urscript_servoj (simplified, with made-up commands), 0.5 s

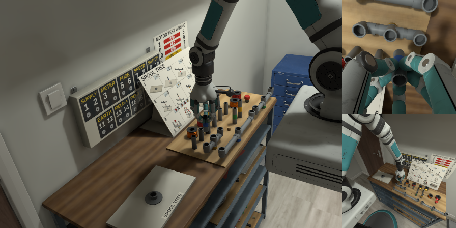R joints 16 32 119 -1 29 -59, 493 -122 159, 0 -1 -100, 72 69 0, 14, tips 0 -14 145, 13 -5 146, 9 13 146, -9 13 146, -14 -5 146. Torso joints 861. Base. Camera 12 757 767, 51 -70 -50, -84 -54 -10
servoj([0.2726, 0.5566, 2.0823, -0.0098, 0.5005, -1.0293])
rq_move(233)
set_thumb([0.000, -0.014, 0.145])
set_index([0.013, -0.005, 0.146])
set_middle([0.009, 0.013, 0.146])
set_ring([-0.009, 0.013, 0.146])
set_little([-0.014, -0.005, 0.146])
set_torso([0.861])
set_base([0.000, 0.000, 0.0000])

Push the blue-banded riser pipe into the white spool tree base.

servoj([0.0065, 0.5565, 2.0858, 0.0096, 0.4981, -0.7524])
rq_move(255)
set_thumb([0.000, 0.001, 0.136])
set_index([-0.011, 0.005, 0.128])
set_middle([-0.005, -0.008, 0.129])
set_ring([0.005, -0.008, 0.129])
set_little([0.010, 0.005, 0.128])
set_base([0.000, 0.000, 0.0005])
